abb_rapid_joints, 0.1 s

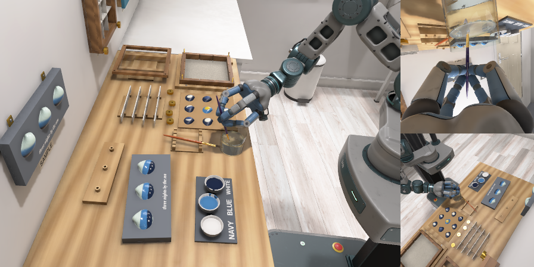R joints 110 -77 52 113 -69 -11 -106, 504 -114 124, 73 62 -29, -19 59 78, 11, tips 0 -15 157, 15 0 157, 0 16 156, -16 0 156. Torso joints 574. Base. Camera 563 620 670, 1 -77 -64, -99 -7 8
MoveAbsJ [110.0,-76.9,51.6,113.3,-69.1,-11.1,-105.6], vmax, fine, tool0;
g_MoveTo 11.4;
Set_thumb [0.0,-14.8,156.6];
Set_index [15.5,0.0,156.7];
Set_middle [0.0,15.6,156.4];
Set_ring [-15.5,0.0,156.2];
Set_torso [574.1];
Set_base [0.0,0.0,0.0];

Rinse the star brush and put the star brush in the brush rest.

MoveAbsJ [111.4,-75.1,52.3,112.8,-69.9,-8.4,-106.7], vmax, fine, tool0;
g_MoveTo 0.0;
Set_thumb [0.0,-11.4,154.6];
Set_index [9.3,-2.0,153.8];
Set_middle [-1.0,10.7,154.5];
Set_ring [-10.5,-2.0,154.3];
Set_base [0.1,0.0,0.0];
